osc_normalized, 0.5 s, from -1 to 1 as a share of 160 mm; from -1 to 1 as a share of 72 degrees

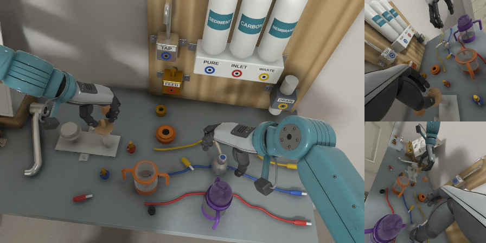R 510 -209 172, 0 0 -100, 34 94 0, 75, tips 15 2 124, 21 92 125, 4 92 125. L 493 99 132, 0 0 -100, -82 57 0, 24, tips 15 -28 124, 21 -66 125, 4 -66 126. Base. Camera 185 -211 731, 54 18 -82, 42 -90 8

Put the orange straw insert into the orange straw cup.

[0.000, 0.000, 0.000, 0.000, 0.000, 0.000, -0.57, 0.000, 0.000, 0.000, 0.000, 0.000, 0.000, 0.000, 0.000, 0.000, 0.000, 0.001, -0.058, 0.000, 0.000, 0.000, 0.83, 0.003, -0.049, -0.003, 0.000, 0.057, -0.002, 0.000, 0.060, 0.003, 0.000, 0.000, 0.000]
